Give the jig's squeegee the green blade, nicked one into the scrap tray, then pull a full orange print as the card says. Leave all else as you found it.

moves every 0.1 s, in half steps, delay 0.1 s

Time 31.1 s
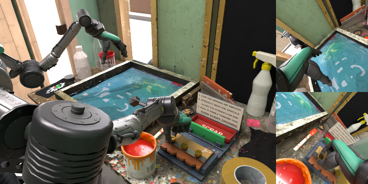C531 R525631387500600499551501586008t517530624i515562625m507545563r490542556l478541551e479548297 L470592481499600500420499441096t515512623i521394624m504394625r487393622l472396602e383594455

R502498501502438501500
R502498501502426501500
R500496500504414501500
R500496500504402501500
R502496501502394501500
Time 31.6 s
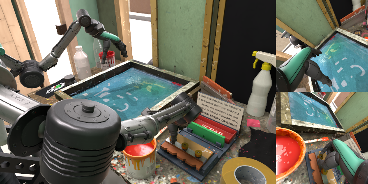C531 R526631386500600499490501600008t517531624i515562625m507545563r489543556l478542551e482552303 L470592481500600500420500441096t515512623i521394624m504394625r487393622l472396602e383594455

R501498502502388501500t498514496i503483494
R499498502502386501500
R499496502502406501500
R499496502500450500500
R500496500498484499500
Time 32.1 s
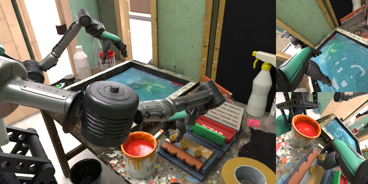C531 R525631387500600501414499551008t516530624i516562625m507545563r489543556l478542551e487558329 L470592481499600500420500441096t515512623i521394624m504394625r487393622l472396602e383594455

hold
hold
R500496500500498500500t499510497i502489496
R498496501500502500500t500503499i501497499
R499498502498542499500t500499500i500501500
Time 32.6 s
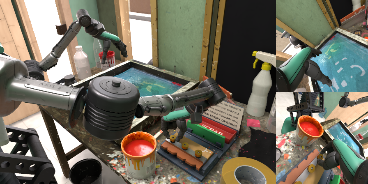C531 R525630386500600500410500544008t515530624i516562625m507545563r489543556l478542551e487558332 L470592481499600500420500441096t515512623i521394624m504394625r487393622l472396602e383594455

R500498500498586499500t500499500e490492401
R501498498500610500500t500499500i499502500
R499498498501614502500t500498500
R499500498501608502500t500496500i500505500m500500502r500499502l500499501
R500500500500598500500m500499505r500499504l501498503e478468427
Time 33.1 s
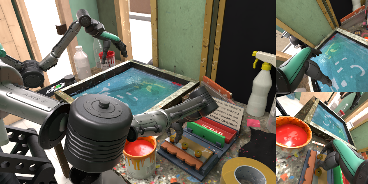C531 R526630387500600499460501592012t515528624i515565625m507545563r489543556l478542551e484556310 L470592481499600500420500441096t515512623i521394624m504394625r487393622l472396602e383594455

R500502500498588499500m500500506l501498506
R500500500500576500500m499500506r500499506l500500504
R498500499500568500500m499500506r500500504l500500502
R498500499500564500500m500500502r500501503l500500502
R500500500500566500500m500500502r500500502
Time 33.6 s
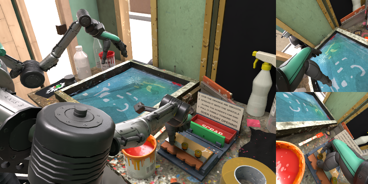C531 R526630386500600499534501594017t515524624i515570626m506544571r490541563l478540556e480549298 L470592481499600500420500441096t515512623i521394624m504394625r487393622l472396602e383594455

R502500501500568500500m500500502
R502500501500568500500l501500501
R502498501500578500500r500499501
R502498499498596499500m500500501l501500501
R502500501498610499500r500499501
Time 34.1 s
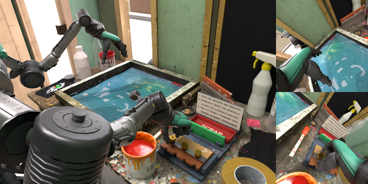C531 R525630387499600500582501557017t515524624i515570626m506544574r490541565l478540558e479551298 L470592481499600500420499441096t515512623i521394624m504394625r487393622l472396602e383594455

R499500502498616499500r500500501l500499501
R499500502498616499500
R499500502498616501500e517540597
R499500502498616501500
R498498501496616501500
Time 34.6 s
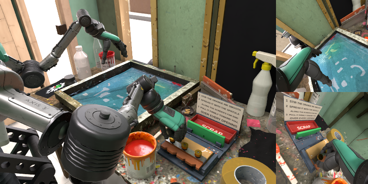C531 R526630387500600501592501461017t515524624i515570626m506544574r490540566l478539559e483562315 L470592481499600500420500441096t515512623i521394624m504394625r487393622l472396602e383594455

R496502501495590503500
R496500501497546503500
hold
R499500498500502500500
hold
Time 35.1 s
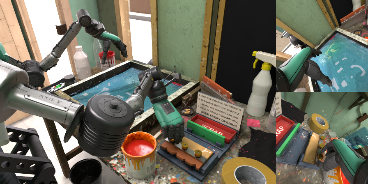C531 R526630387500600500552500415017t515524624i516570626m506544574r490540566l478539559e483567331 L470592481499600500420499441096t515512623i521394624m504394625r487393622l472396602e383594455

hold
Rt500504501i500495500
hold
Rt500504500i500494500
Ri500498499
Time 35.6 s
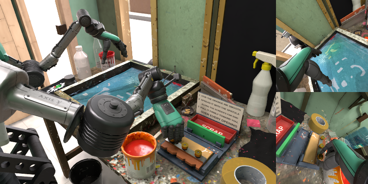C531 R526630387500600500552500415013t515527625i516566626m506544574r490540566l478539559e483567331 L470592481499600500420499441096t515512623i521394624m504394625r487393622l472396602e383594455

Rt500507498i500493498m500500499r500500499l501500499
Rt500513497i501488497m500500497r500500497l501500497
Rt501518495i502483495
Rm500500497r500500497l501500497
R500498500500476500500t501517495m500500497r500500497l501501498e504488480
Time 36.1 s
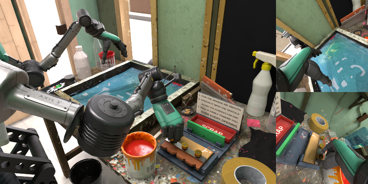C531 R526630387500600500552500415007t515531624i515562625m506544571r490540563l479539557e483567331 L470592481499600500420499441096t515512623i521394624m504394625r487393622l472396602e383594455

R502498501500432500500m500500497l501501498
R502498499502398501500t501516495m500500497r500500497l500500498
R501500498502388499500t502515496i502486496m500500497l500500498e495462405
R501500498502386499500t502513496i502488496m500500497r500501497l500500498
R501500498502386499500t501512497i502490497m500500497l500501498
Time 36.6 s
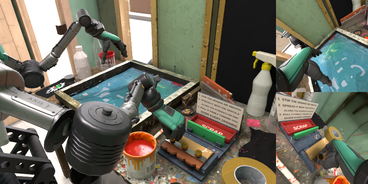C531 R526630387500600500596500470007t515531624i515562625m507544567r490540559l479540553e483562316 L470592481500600500420500441096t515512623i521394624m504394625r487393622l472396602e383594455

R501500498502386501500t500509498i501492498m500500497r500501498
R501500498502386501500t500508498i501494498m500501498r500501498l500501499
R501500498502396499500t500507498e488458457
R501500498502414499500t499505498i501495498m500500501r500502500
R501500498502428501500t499506498i501492498r500501501l500500501
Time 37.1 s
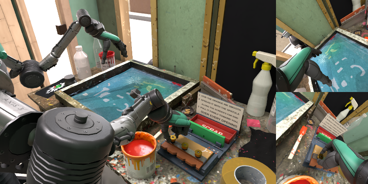C531 R526630387500600499578500563008t516531624i515563625m507545563r490541557l478541551e479552298 L470592481500600500420500441096t515512623i521394624m504394625r487393622l472396602e383594455

R500500500502434501500t500511497i502488497
R500498500502436501500t501516495i503483494
R500498500502436501500i503483494m500501499r499501499l500500499
R500498500502436501500t500516495
R500498500502428501500l500501499
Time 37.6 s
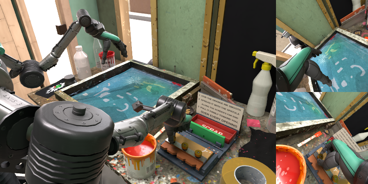C531 R526631386500600500530500595007t516531624i516562625m507545564r490543557l478541552e480549298 L470592481499600500420499441096t515512623i521394624m504394625r487393622l472396602e383594455

R499498502502416501500m500500499r500500499e511536539
R499496502502406499500
R499496502502396499500
R499496502502388499500
R498498501500384500500
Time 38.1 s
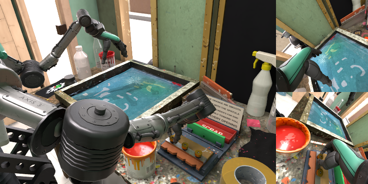C531 R526631386501600500451500587008t515531624i516562625m507545563r490543556l478542551e483556310 L470592481499600500420500441096t515512623i521394624m504394625r487393622l472396602e383594455

R498496499500394500500
R498494499500436500500e513494577
R500496500498476499500
hold
hold
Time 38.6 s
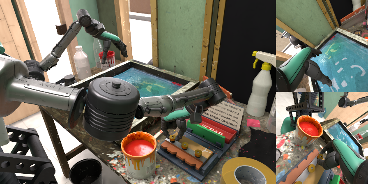C531 R525630387500600501411500545008t515531624i516562625m507545563r490543556l478542551e487558331 L470592481499600500420500441096t515512623i521394624m504394625r487393622l472396602e383594455

R500498500500496500500t501512497i501488497
R500498500500502500500t500503499i500497499
R500498500498542499500t500499500i500501500
R500498500498586499500t500499500
R499496498499610502500t500498500i500502500
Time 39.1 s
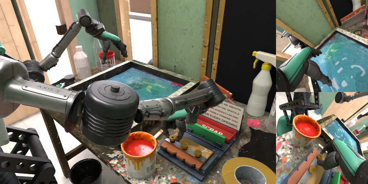C531 R526630387500600500420501561010t515530624i515564625m507545563r490543556l478542551e487558328 L470592481499600500420499441096t515512623i521394624m504394625r487393622l472396602e383594455

R499496498499614502500t500498500i500502500e474478384
R501498498500608500500t500495500i500504500m500499502r500499502l500499501
R500500500500602500500i500504500m500499506r500497503l501498503
R498500499500592500500r500498506l501498506
R498500499500578500500m500500506r500499505l500499504
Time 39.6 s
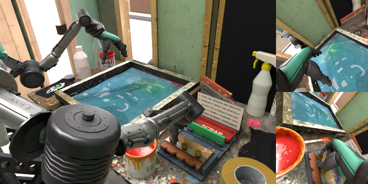C531 R526630387500600499504501600017t515524624i515569626m507544567r490541559l478540553e481553302 L470592481499600500420499441096t515512623i521394624m504394625r487393622l472396602e383594455

R500500500500568500500m500500506r500499504l500500502
R500500500500566500500r500499503l500500502
R500500500500568500500r500500502
R500500500500570500500r500500502
R502498501500572500500m499500501r500501502l501500501
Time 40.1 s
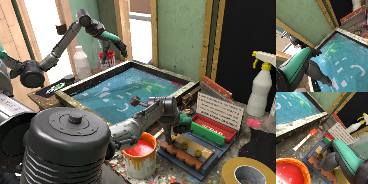C531 R525630386499600500561501579018t514524624i515570626m507544573r490540565l478540558e478550296 L470592481499600500420499441096t515512623i521394624m504394625r487393622l472396602e383594455

R502498501498586499500l501500501
R502498501498602499500
R501498502499612498500l500499501
R499498502498616499500e521542577
R500500500498616499500
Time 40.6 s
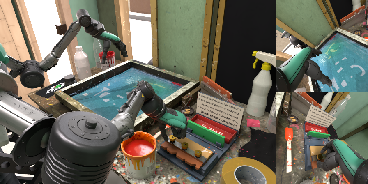C531 R526630387500600501600500506018t514524624i515570626m506544574r490540566l479539559e480557303 L470592481499600500420500441096t515512623i521394624m504394625r487393622l472396602e383594455

R500500500498616501500
R498500501497616503500e509538603
R498500501497612503500
R498498501496578501500
R496500501498534501500
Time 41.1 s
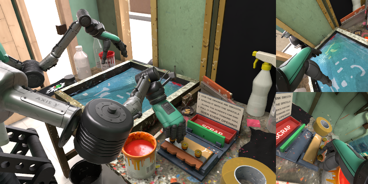C531 R526630387500600501558501419018t515524624i515570626m506544574r490540566l478539560e483567326 L470592481499600500420500441096t515512623i521394624m504394625r487393622l472396602e383594455

hold
hold
Rt501501500i500498500
Rt501505500i500495500
Rt500505500
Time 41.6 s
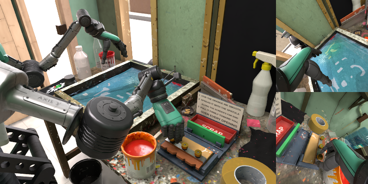C531 R526630387500600500552500415017t515524624i516569626m506544574r490540566l478539560e483568330 L470592481499600500420500441096t515512623i521394624m504394625r487393622l472396602e383594455

Rt500504500i500494500
Rt500504500
Rt500503499i500496499r500500499
Rt501509498i501490497m500500498r500500497l501501498
Rt501515495i502485494m500500497
R500500500500498500500t501516495i502484494r500500497l501501497
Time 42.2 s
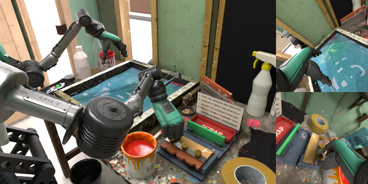C531 R526630387500600500552500415009t515530624i516563625m506544573r490541565l479539558e483568330 L470592481499600500420499441096t515512623i521394624m504394625r487393622l472396602e383594455

R500500500500462500500t501517495i503484495m500500497r500500497
R501498498501414498500t501516495m500500497r500500497l500500498
R501498498502384499500t501514496i502486496m500500497r500500497l500500498e500460402
R499500496502378501500t501516495i501486495m500500497r500500497l500500498
R501500496502376501500i501485495m500500497l500501498
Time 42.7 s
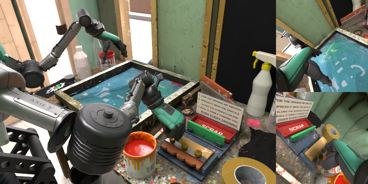C531 R526630387500600500592500461008t516530624i516561625m506544569r490540560l479540555e483564318 L470592481500600500420500441096t515512623i521394624m504394625r487393622l472396602e383594455

R501500498501376498500m500500497r500501497l500501498
R499498498502384499500m500500497l500501498
R499500496502394501500e486456448
R501500496502404501500t499516495m500501498r500501499l500501498
R503500497502420501500
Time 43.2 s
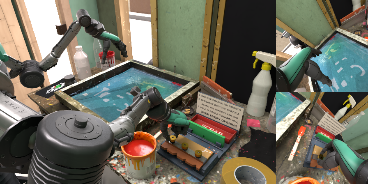C531 R525630387500600499581501559007t517531624i515562625m506544564r490541557l478541552e479553298 L470592481499600500420499441096t515512623i521394624m504394625r487393622l472396602e383594455

R503500497504430501500
R503500497502434501500m500500499r499501499
R503498497502436499500
R502498499502436501500
R504498499502434501500
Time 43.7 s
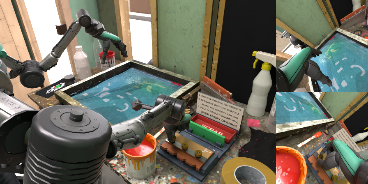C531 R525630387500600499531501595008t516531624i515562625m506545563r490543556l478542551e479550297 L470592481500600500420500441096t515512623i521394624m504394625r487393622l472396602e383594455

R504498501504434501500
R502498501504454501500
hold
R502498501500496500500
hold
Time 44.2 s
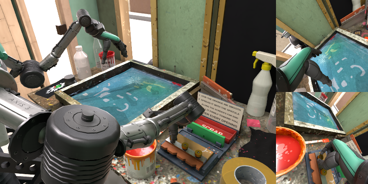C531 R525630387500600500493500600007t516531624i515562625m506545563r489543556l478542551e481553302 L470592481499600500420500441096t515512623i521394624m504394625r487393622l472396602e383594455

hold
R502496501
R502492501
R502488501
R500486500t499513496i502486495
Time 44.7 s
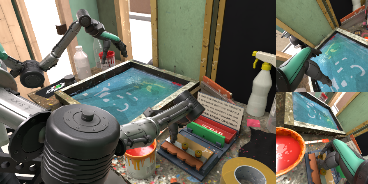C531 R525629387500600500493500600007t515531624i515562625m506545563r489543556l478542551e481553302 L470592481499600500420500441096t515512623i521394624m504394625r487393622l472396602e383594455

R500484500t499508498i502491497
R500484500t499505499i501494498
R500488500t501506499m500500501l500500501
hold
hold
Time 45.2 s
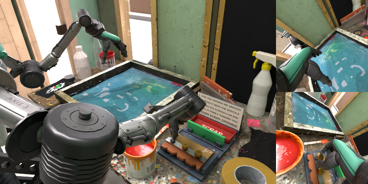C531 R526626387500600500493500600009t513530624i516562625m506545563r489543556l478542551e481552301 L470592481499600500420500441096t515512623i521394624m504394625r487393622l472396602e383594455

hold
hold
R505498506500532500500
R510498509498564499500
R513498514498576499500t502508498i501493498
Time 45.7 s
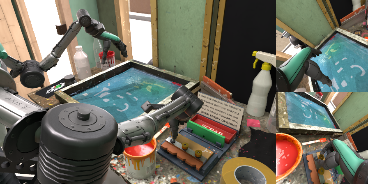C531 R526626387500600500508500600009t514530624i516562625m506545563r489543556l478542551e480552300 L470592481499600500420499441096t515512623i521394624m504394625r487393622l472396602e383594455

R518498522500576500500t502510497i501491497
R527496529500576500500t502512497i502489497e506514516
R535498537500580500500t502513496i502488496l501500500e505540531
R541500544500592500500t502514496i502486496m500500499e507560552
R545506545500602500500t502515495i502484495
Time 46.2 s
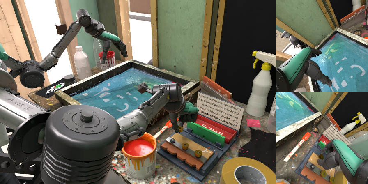C531 R533625395499600500570500572007t514531624i516562625m506545563r489543556l478542551e481553302 L470592481499600500420500441096t515512623i521394624m504394625r487393622l472396602e383594455

R542512542498606499500t502516495
R536524534498606499500i503483494
R524538526498606499500i503484494
R514548517498608501500
R507550511496608501500t502515496i501485495e486528633
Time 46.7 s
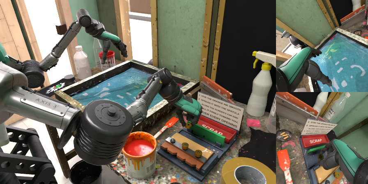C531 R542631404500600501599500486007t514531624i517561625m506545562r489543556l478542551e483567326 L470592481499600500420500441096t515512623i521394624m504394625r487393622l472396602e383594455

R502544507496588501500
R499536502496548499500t503516495i502485495
R496528499t502514496i502486496
R499518498t502510497i502490497
R498510499t501505499i501495499
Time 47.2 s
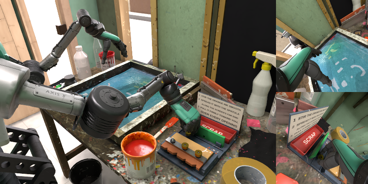C531 R543640405501600500580500440007t515531624i515562625m506545562r489543556l478542551e479572348 L470592481499600500420500441096t515512623i521394624m504394625r487393622l472396602e383594455

R498506499t501503499i501496499m500500502r500500501l501499501
Ri500496499m500499504r500499503l501499502
Rt500504499m500499504l501499503
Rm500500503r500499502
hold
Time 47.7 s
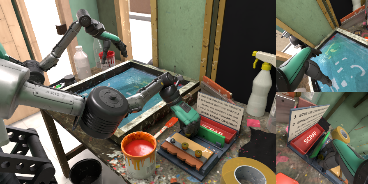C531 R543642405501600500580499440008t515530624i515563626m506544566r490542559l479541554e479573349 L470592481499600500420499441096t515512623i521394624m504394625r487393622l472396602e383594455

R500502500
R500506500
R498506499
R498504499
R500504500
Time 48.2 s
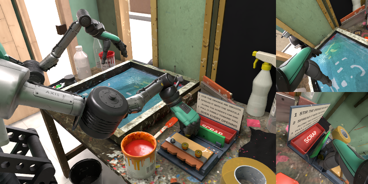C531 R543643405501600500580499440008t515530624i515563626m506544567r490541559l479541554e479573349 L470592481499600500420499441096t515512623i521394624m504394625r487393622l472396602e383594455

R500506500
R500498500t501506498i501494498
hold
hold
Rt500506499m500500499l500500499
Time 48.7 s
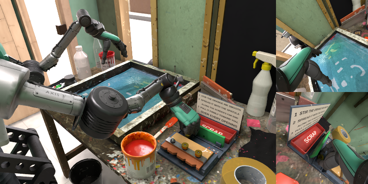C531 R543643405500600500580499440008t515530624i516562625m506544567r490541559l479541554e478573350 L470592481499600500420499441096t515512623i521394624m504394625r487393622l472396602e383594455

hold
hold
Rt500503499i500497499
R500498500t500500499i500499500m500500501
R500496500t500499500i500501500
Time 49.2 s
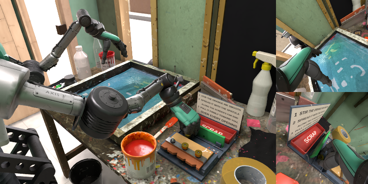C531 R543643405500600500580499440009t515530624i516562625m506544566r490541559l478541553e478573350 L470592481499600500420500441096t515512623i521394624m504394625r487393622l472396602e383594455

R500494500t500499500i500502500
R500490500502500501500t500498500i500502500
R499482498t501497500i500503500
R497464497499502502500t501496500i500505500m500500502r500500502l500500502
R494448492499506502500t500497500m500499503r500500503l500500503
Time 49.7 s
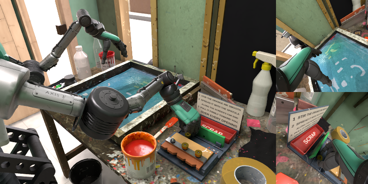C531 R543640404500600500580500440013t515527624i516566625m506544567r490541559l478541553e479573348 L470592481499600500420499441096t515512623i521394624m504394625r487393622l472396602e383594455

R487438480500516500500m500499504r500500503
R478440462500526500500m500499504
R474452440499532502500i499501500m500500502r500500502l500500502
R473468423498532501500m500500502r500500502
R477482414498532501500m500501502r500500502e502498436
